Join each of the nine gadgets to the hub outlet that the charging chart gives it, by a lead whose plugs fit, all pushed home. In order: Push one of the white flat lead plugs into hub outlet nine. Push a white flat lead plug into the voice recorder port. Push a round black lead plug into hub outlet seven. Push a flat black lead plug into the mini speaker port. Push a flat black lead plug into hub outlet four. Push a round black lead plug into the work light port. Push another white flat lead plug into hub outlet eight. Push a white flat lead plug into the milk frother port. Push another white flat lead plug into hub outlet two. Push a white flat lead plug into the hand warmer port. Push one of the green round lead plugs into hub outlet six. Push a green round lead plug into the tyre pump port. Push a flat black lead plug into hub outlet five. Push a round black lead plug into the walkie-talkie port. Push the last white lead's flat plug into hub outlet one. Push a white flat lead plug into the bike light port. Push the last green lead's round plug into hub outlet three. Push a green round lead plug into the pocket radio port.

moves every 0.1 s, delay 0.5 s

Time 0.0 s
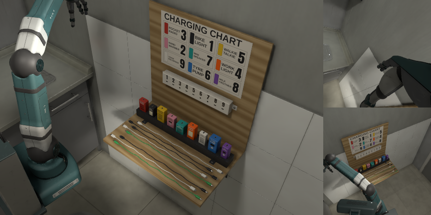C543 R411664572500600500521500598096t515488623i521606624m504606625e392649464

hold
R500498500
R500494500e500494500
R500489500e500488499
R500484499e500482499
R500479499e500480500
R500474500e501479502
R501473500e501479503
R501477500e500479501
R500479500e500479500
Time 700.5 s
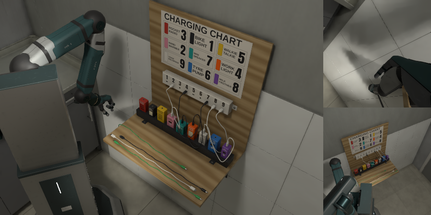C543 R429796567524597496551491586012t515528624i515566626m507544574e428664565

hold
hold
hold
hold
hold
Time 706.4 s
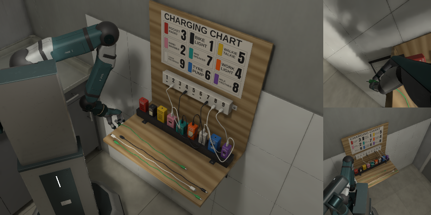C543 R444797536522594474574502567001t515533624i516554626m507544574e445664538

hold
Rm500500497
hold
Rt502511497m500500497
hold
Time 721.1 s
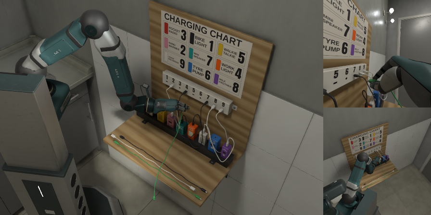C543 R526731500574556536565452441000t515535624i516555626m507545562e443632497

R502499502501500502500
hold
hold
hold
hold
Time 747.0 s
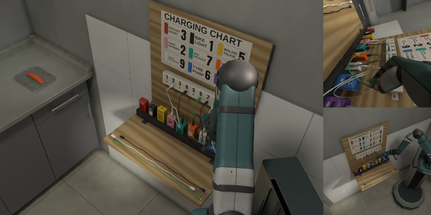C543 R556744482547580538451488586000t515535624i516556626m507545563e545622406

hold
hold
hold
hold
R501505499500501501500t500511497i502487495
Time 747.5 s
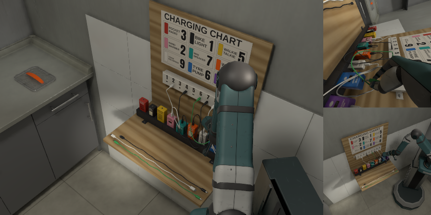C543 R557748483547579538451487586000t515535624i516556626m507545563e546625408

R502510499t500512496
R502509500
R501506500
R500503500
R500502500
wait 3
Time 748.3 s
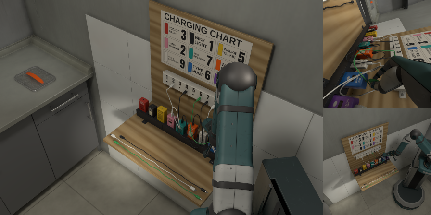C543 R557751482547580538452487587000t515536624i516555625m507545563e546627410

R500502498t501512496i502486494
R500503498
R500504498
R499505498i503486494
R499504499499500501500
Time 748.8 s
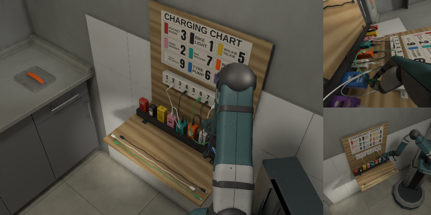C543 R557752482547580538452487587000t515536624i516555625m507545563e546628411

R500503499
Rt503513496i502486495
hold
hold
R500503500t503518494i502481492
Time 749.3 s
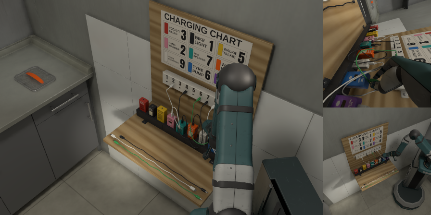C543 R557752482547580538452487587000t514536624i516555625m507545563e546628411

R500504501t504519493i503479491
R500505500
R500505499t504519493
R500505499
hold
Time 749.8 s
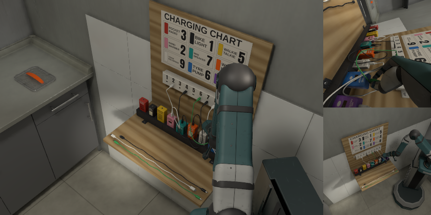C543 R557753482547580538453487587000t514537624i517556626m507545563e546628411

hold
hold
R500503500
R500502501
R500501501
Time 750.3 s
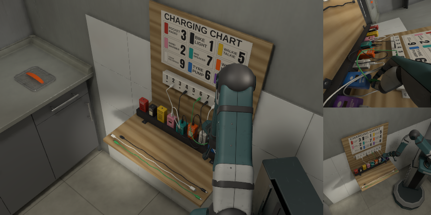C543 R557753482547580538452487587000t512537624i516556625m507545563e546629412

R500501501
hold
hold
hold
Rt504513495i502485494m500500502
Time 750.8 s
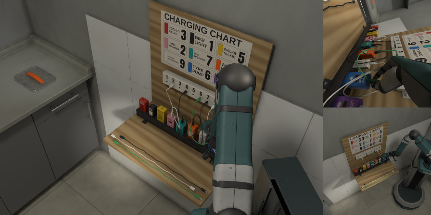C543 R557753482546580538452487587000t512537624i516556625m507545563e546629412

Rt503502499i500498498m500499507
Rt503494501i499506500
Rt503493501i499507500m500499508
Rt502494501i499507501
Rt501497500i500504500
Rt500499500i500501500m500500502
hold
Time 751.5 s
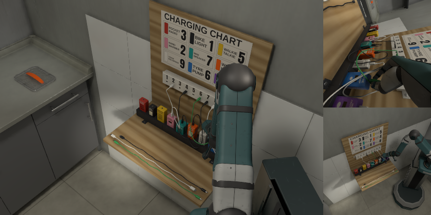C543 R557753482546580537452487587000t513536624i516557625m507544567e546628412

hold
hold
R500497500
R500493499
R500491498
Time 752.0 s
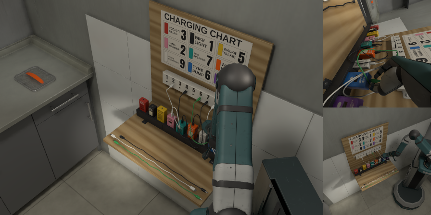C543 R557754482546580537452487587008t515530624i515563625m507543574e546629412

R500491498
R499492499
R499493499
R500495499
hold
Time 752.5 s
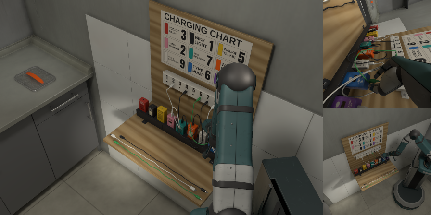C543 R557752482546580537452487587009t515530624i515563625m507543574e546628411

hold
hold
hold
Rt500506500i500495500
R501500501
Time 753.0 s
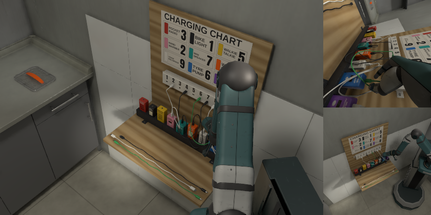C543 R557748481546580537452487587009t515530624i515563625m507543574e546624408

Ri501495500
Rt500501500i500498500
Rt501509497i502490497m500500499
Rt500503500i500498500m499501500
R500501500t500508497i501492497m500500499
R500502500t502516494i503484493m500500497
R500502500t502520492i504481491
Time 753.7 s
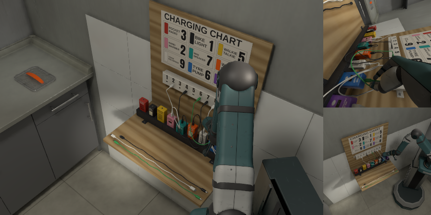C543 R557748482546580537452487587000t515535624i516558626m507543574e546625408

R500503500t502518493i503482492m500500497
Rt501517493m500500497
Rt502515494i503484494m500500497
Ri503485494m500500497
Rt501514495i502486494m500500497
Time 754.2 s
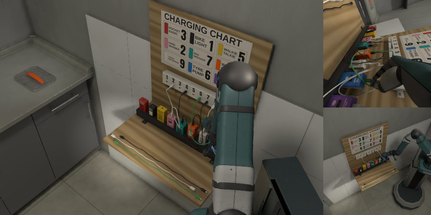C543 R557748482546580537452487587000t516539623i517554625m506543572e546625409

Rt501512496i502488495m500500497
Rt501513495i502487495m500500497
R500504499t501514494i502486494
R499505499i502485494m500501498
R499505499
R500506499
Rm500501499
hold
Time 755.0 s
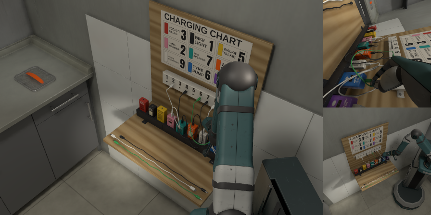C543 R557749482546580538452487587000t516539624i517554625m507544565e546625409

hold
R500506500
R500507501
R500507500
R500508500
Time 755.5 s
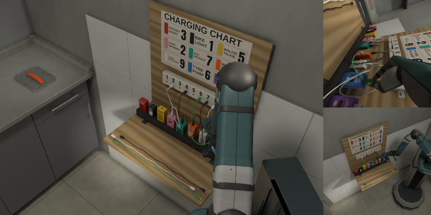C543 R557749481546580538452487587000t516539623i516553625m507545563e546625409

hold
R500506500
Rt502515495
hold
hold
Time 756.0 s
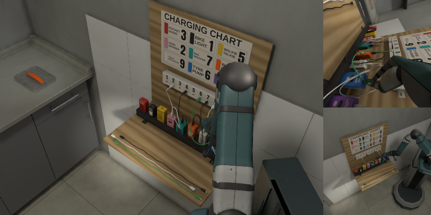C543 R557750482546580538452486587000t516539623i516553625m507546563e546626409

hold
R499506499i503485494
R499507499
R500507499
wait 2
R499507499
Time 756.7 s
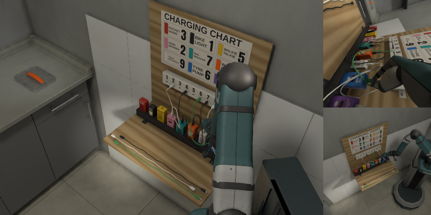C543 R557750482546580538452487587000t515539624i516554625m507546563e546626410

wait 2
R499505499
R499502499t501509497i501491496m500500502
R499501500t499499499i499501499m500498507
R500499500t499492500i498508500m500499507
Rt499490501i498509501m500499508
Ri499508501
Rt500497501i499503501m500499503
Ri500501500m500500502
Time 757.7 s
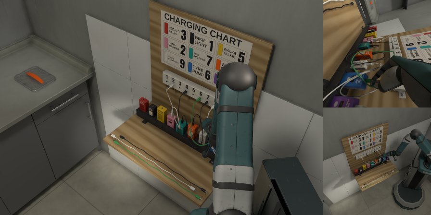C543 R556750482546580538452487587000t516539624i517554625m507545564e546626410

hold
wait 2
R500499500t501496500i500504500
R499498499
R499497499t500497500
R498496498
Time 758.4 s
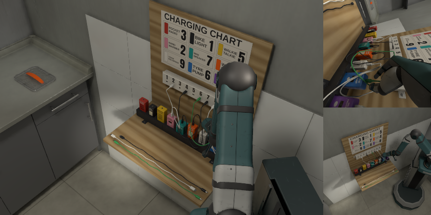C543 R556750482546580537452487587009t515530625i515563625m507544574e546626409

R496493497
R494490495500500501500
R490486492500500502500
R485485490499500504500
R474490486496502510500
R463497482494505517500
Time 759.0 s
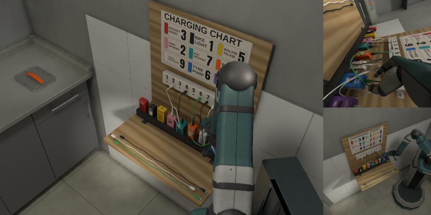C543 R556748481546580538452487587014t515527625i515567625m507544575e546625408

R455504480491508521500
R453508480490509522500
R460509484491508518500
R470507488493507513500
R483504494496504507500
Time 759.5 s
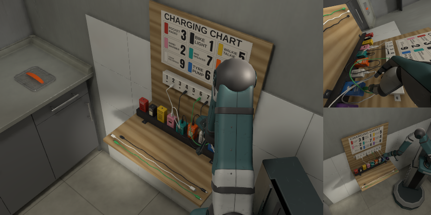C543 R546742475537586534455485588014t515527625i515567625m507544575e542618402

R493501498498501503500
hold
hold
R499500499 B500500499
B504500496
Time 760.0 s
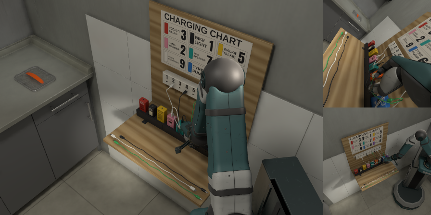C543 R526746466512598517473487595014t515527625i515567625m507544575e535616399

R499500500 B511500490
B519500483
R498500500 B527499476
R500500500 B535499469
B542499463
R500500500 B548498458
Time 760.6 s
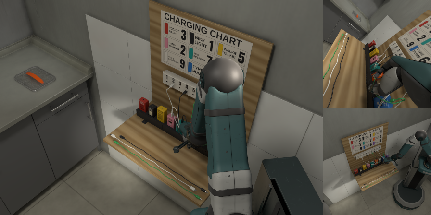C543 R525747466511598516474487596014t515527625i515567625m507544575e534616399

B554498452
B559497449
R500500500500500500500 B564497445
B567496443
B570496441
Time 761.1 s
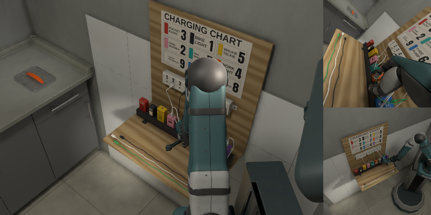C543 R521746467512598515483487598014t515527625i515567625m507544575e523616400

B572496439
B572496439
B572496437
B572496438
B570496440
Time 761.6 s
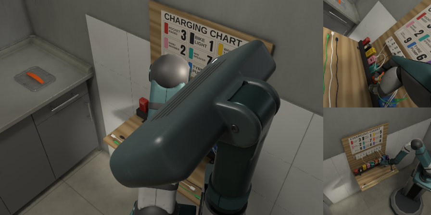C543 R513746471515598512502487599014t515527625i515567625m507544575e502616404

B567496443
B563496447
B559497451
B554497455
B548498460
